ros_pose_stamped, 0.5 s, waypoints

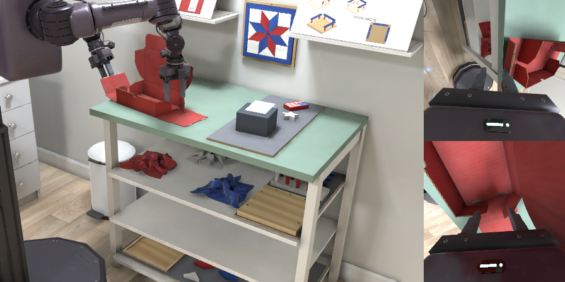R 570 -120 74, 1 -1 -100, 100 -9 1, 62. L 514 240 54, 6 -52 -85, 12 -84 52, 35. Base. Camera -591 -1503 730, 64 64 -42, 72 -69 4
right_pose: {position: {x: 0.5704, y: -0.1205, z: 0.0736}, orientation: {x: 0.740, y: 0.673, z: 0.002, w: 0.005}}
right_gripper: {position: 0.0617}
left_pose: {position: {x: 0.5138, y: 0.2398, z: 0.0543}, orientation: {x: 0.960, y: 0.064, z: 0.015, w: 0.271}}
left_gripper: {position: 0.0347}
base: {forward: 0.0000, left: 0.0000, turn_left: 0.000}

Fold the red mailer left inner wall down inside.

right_pose: {position: {x: 0.5684, y: -0.1193, z: 0.0666}, orientation: {x: 0.737, y: 0.675, z: -0.001, w: -0.001}}
right_gripper: {position: 0.0624}
left_pose: {position: {x: 0.5195, y: 0.2558, z: 0.0569}, orientation: {x: 0.966, y: 0.064, z: 0.014, w: 0.250}}
left_gripper: {position: 0.0351}
